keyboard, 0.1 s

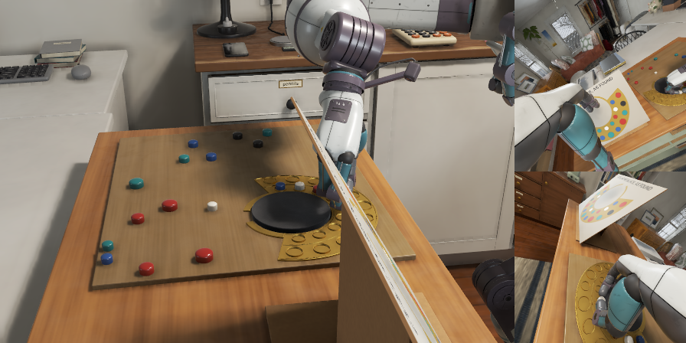R 119 455 849, 0 100 0, -39 0 -92, 2, tips 24 41 134, 27 70 136, 9 56 80. L 283 158 525, 0 100 0, 99 0 13, 119, tips 21 14 152, 30 -130 154, 6 -130 154. Base. Camera 479, -1 43 90, 100 2 0

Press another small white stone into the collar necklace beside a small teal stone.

R> f2 x2 thumb 0 -3 2 index 0 3 2 middle 0 0 -1
